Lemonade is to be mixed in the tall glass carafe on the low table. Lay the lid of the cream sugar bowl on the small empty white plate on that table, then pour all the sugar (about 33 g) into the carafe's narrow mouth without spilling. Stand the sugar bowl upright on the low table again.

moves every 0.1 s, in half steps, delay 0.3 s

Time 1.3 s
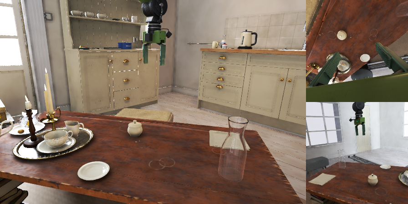C516 R501521489500600500568500427104e433377443

hold
B500497500
B500488501
B500476502
B500464503
B500455504
B499448504
B499443504
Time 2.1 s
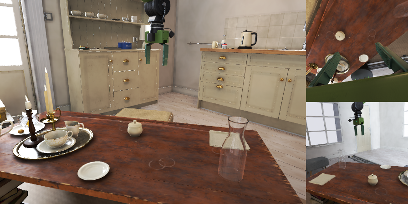C516 R507521483500600500568500427104e439377436

B500441505
B499441505
B498444505
B499450504
B499458503
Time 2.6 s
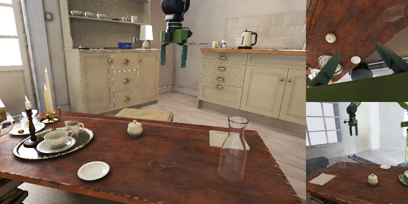C516 R525521463500600500570500428104e458377416

B498467503
B499478502
B500490501
hold
hold
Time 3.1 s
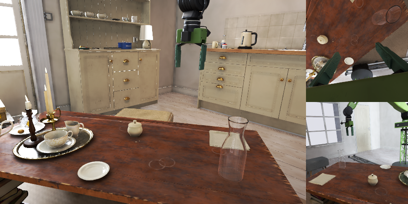C516 R538521450500600500570500429104e472377401

hold
hold
hold
R486508520
R473518540499502502496
R459536558496506507500
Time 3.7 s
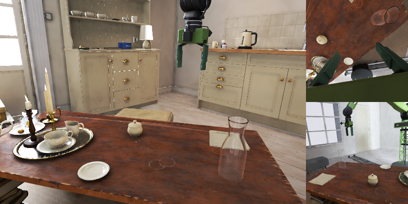C516 R538521450500600500571500429104e472377401

R452550568495510511487
R447560572492514516500
R448564570490518520483
R452570568489518521500
R449572568489518521479
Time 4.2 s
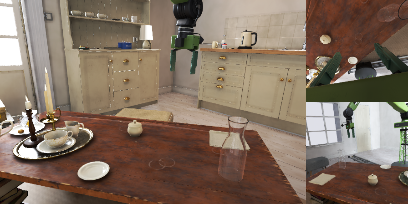C516 R528530463494600497566502425090e469388414

R449572568489520521500
R450570567489520521481
R453572566489520521500
R450572567489520521488
R450574567491520522500
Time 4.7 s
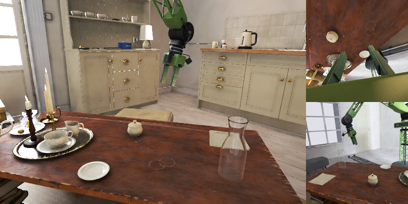C516 R515547480475596489552504415062e469410427

R451572565491518522500
R453570561492518520500
R454568559490518520500
R457568557492516516500
R456572556495512513500
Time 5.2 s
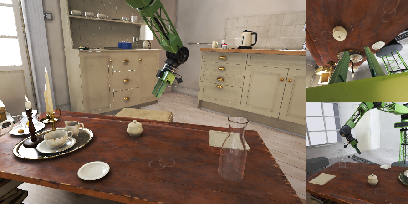C516 R500569500451586485533503406043e467451441

R453572552498508508500
R454576546
R459568533
R467552517
R481530506
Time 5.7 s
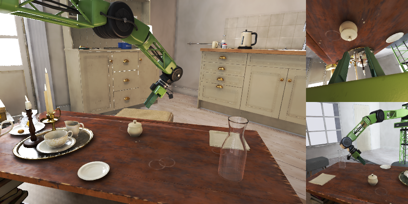C516 R487588515440579486522500403043e459488446

R492512503
hold
hold
R498502499499500502495
R487516498
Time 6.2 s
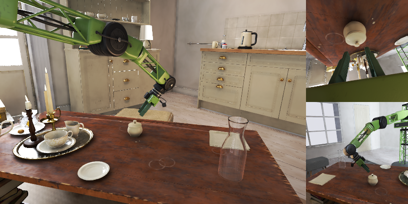C516 R481598519440579487522500402043e456494447

R476532494
R468538493
R468540493
R473534495
R481524497
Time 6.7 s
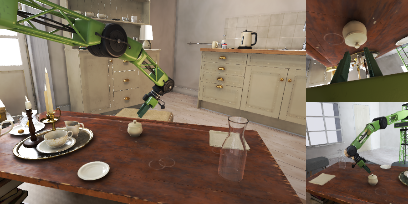C516 R477603518440579486522500403038e454495448

R487516498
R490512497
R495506497
R500502500
hold
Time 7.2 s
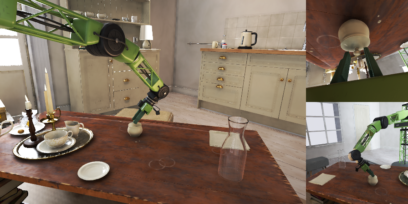C516 R471610516440578486522500403038e452495449

R500500500500500500462
hold
R500500500
hold
hold
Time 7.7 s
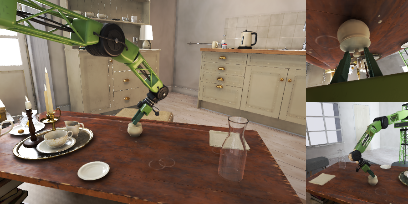C516 R471611516440579486522500402038e452495449

hold
hold
hold
hold
hold
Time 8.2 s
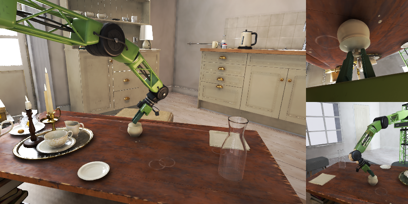C516 R471611516440579486522500402019e452495449

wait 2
R499480497
R496462491
R488460471
R481472450
R475478431500502500500
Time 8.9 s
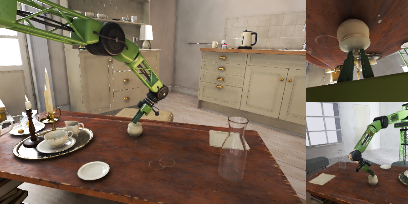C516 R471608516440579486522500402018e453488450

R469486417
R465496410497502501500
R464500408497504501500
R462502407500504500500
R462502407500504500500
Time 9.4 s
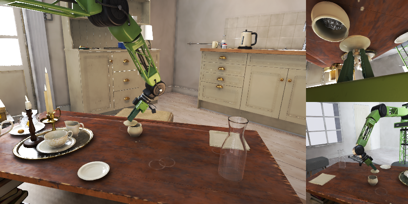C516 R464602498440579488521501402018e458461449

R464506408498504499500
R464506408500504500500
R462508408499504502500
R463508409497504501500
R464510408498504499500
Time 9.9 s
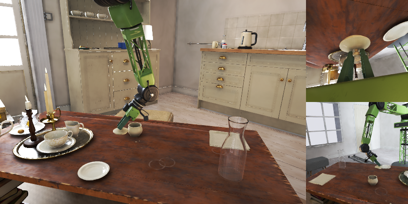C516 R454603473439579490516500401018e463446443

R464510408500504500500
R463514409500504500500
R465516410
R467520416499502502500
R471526425
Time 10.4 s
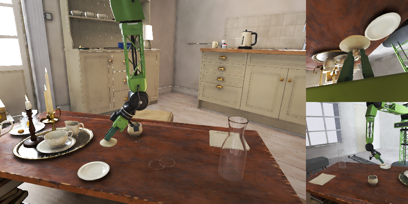C516 R445606449439579493512500401018e468442438

R477530443
R486530466
R493524483
hold
hold
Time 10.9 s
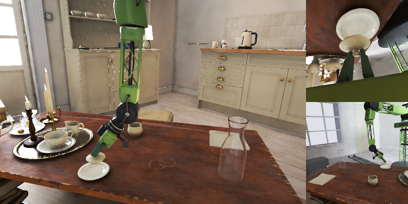C516 R437612428438578494510500401018e475447432

hold
hold
hold
R499516497499500497500
R497532496
R496536498
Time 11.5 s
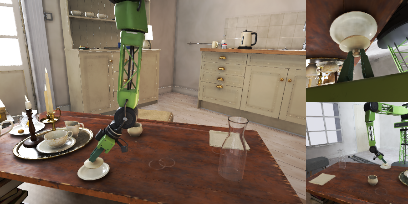C516 R436615426438578494510500401018e476450431

R500528500
R500520500
R500516500
hold
R500502500500500500510
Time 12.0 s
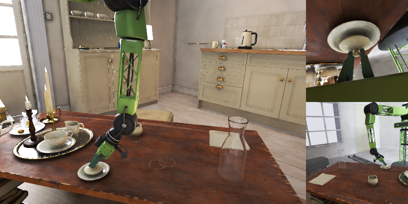C516 R435623425439579493510500401018e476457432

hold
hold
hold
hold
hold
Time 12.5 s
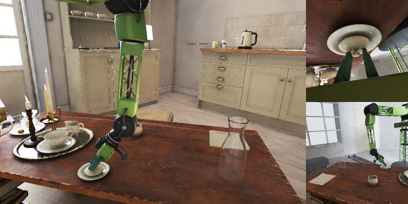C516 R435624425439579493510500401029e476458432

R509478500
R522454505500500500531
R537440524
R546440546501504503540
R552452569501510507540
R556468585503518511540
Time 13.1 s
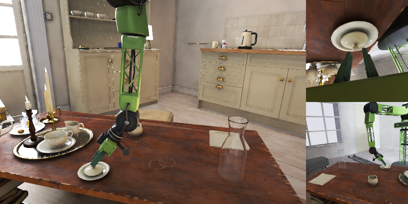C516 R440616428439579494510500401037e477450430

R555480594504524513540
R556482596505528516500
R555488598505528516500
R555490598505530516500
R554492600506530519500
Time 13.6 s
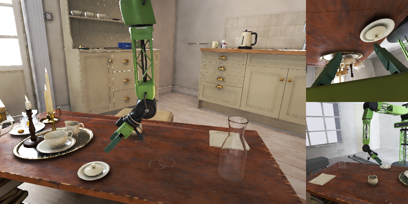C516 R453607448432574505495502400100e478446429

R556494601507530517500
R555494603505530516500
R555496603505530516500
R556500601505530516500
R554502600506528514500
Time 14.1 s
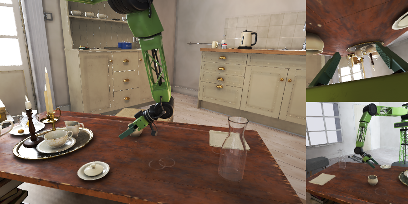C516 R470603479426560528466502406104e480461428

R549508597506520510500
R542514589504512506500
R527522566503508504500
R510528541
R501520521
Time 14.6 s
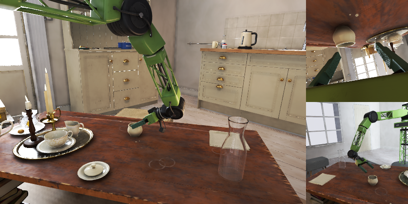C516 R483604505426551544449500414104e477481429

hold
hold
hold
hold
hold
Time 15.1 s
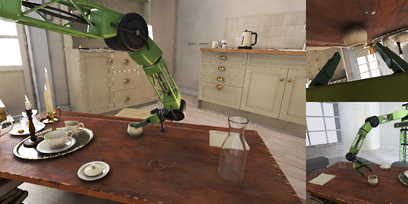C516 R485608511427550546447500415104e475489430

R488520510
R475538519
R462552526
R459550528
R459546526
R466534523
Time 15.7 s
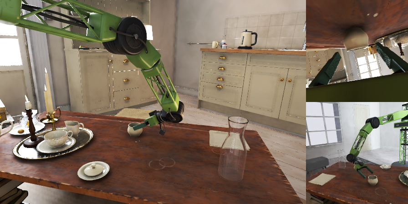C516 R481613514427550546447500415104e472496432

R476520517
R483514511
R490506506
hold
hold
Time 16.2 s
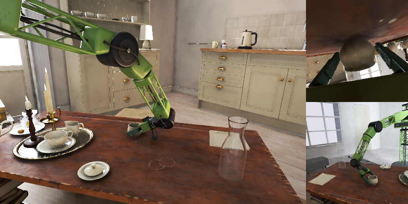C516 R472623520427550546447500415104e466504435

R500500500500500500460
R500500500500500500460
R500500500500500500460
R500500500500500500460
R500500500500500500490
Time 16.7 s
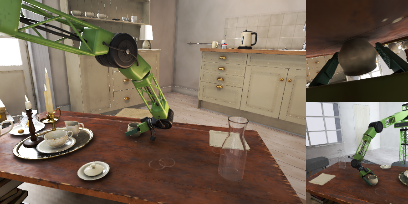C516 R471623520427550546447500415101e465504436

R500500500500500500490
R500500500500500500490
hold
hold
hold
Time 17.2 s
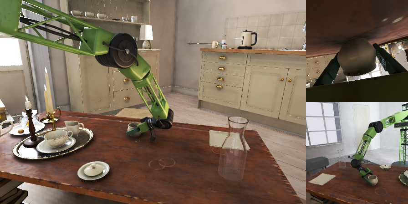C516 R471623520427550546447500415088e465504436

hold
R501478498
R503452495
R507422486
R510408476
R516402465499496502500
R520406456499492502500
R526410448500484500500
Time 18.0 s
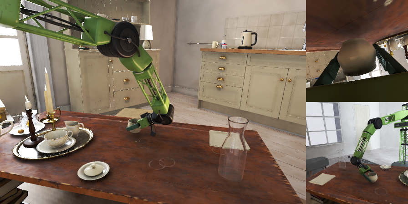C516 R472611518427550547446501416088e469485437

R532412442500478500500
R537420436499472502500
R542426432499466502500
R544434435499464502500
R543442439499462502500
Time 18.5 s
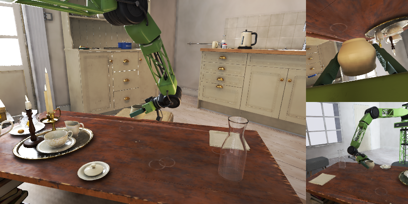C516 R479586504422550537458500409088e477463431

R544450440500462500500
R545454442500462500500
R544458444499462502500
R545462447499462502500
R547464448500462500500
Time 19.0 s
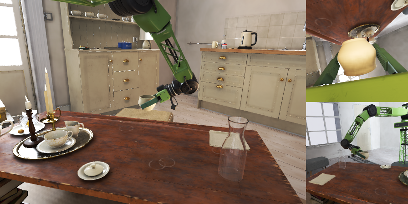C516 R490571489414550511487500401088e481460427

R547468448498462499500
R549470449496464498500
R552472450496464495500
R554474451496464491500
R553478453495464488500
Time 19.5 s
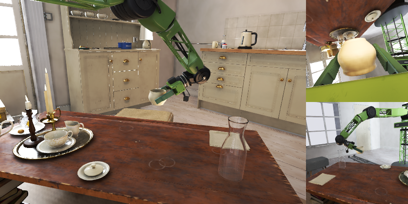C516 R502561474416550481522500402088e483464424

R554480456494464486500
R558482458495466484500
R559482459496468482500
R561482459498468481500
R565484461499466479500
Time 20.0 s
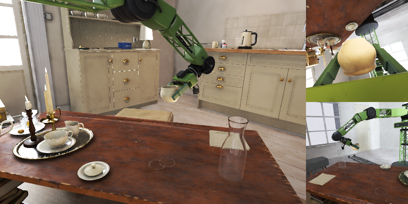C516 R519554460434557451555492417088e482464425

R567484460499466479500
R571486462501468480500
R576488462502468479500
R580488462503470477500
R584488462506470476500
